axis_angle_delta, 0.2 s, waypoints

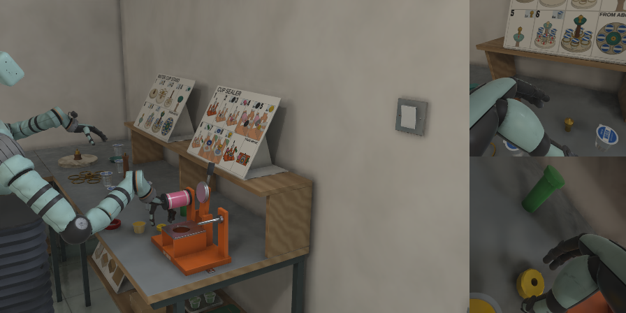R 563 -229 38, 0 0 -100, 100 -1 0, 52, tips 13 7 105, 18 72 105, 3 72 105. L 490 264 252, 46 -54 -70, -77 -64 0, 76, tips 13 5 104, 18 -83 106, 3 -84 105. Base. Camera -50 -1712 731, 51 81 -27, 85 -53 0

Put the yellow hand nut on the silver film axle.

right position: 0.0 0.0 -1.6; rotation: 0.35 -0.93 -0.08 0.1; gripper: 5.2; thumb: 0.0 -0.1 0.0; index: 0.0 -0.1 0.0; middle: 0.0 -0.1 0.0
left position: 0.0 0.0 0.0; gripper: 7.7; middle: 0.0 0.0 0.0
base: 0.0 0.0 0.0
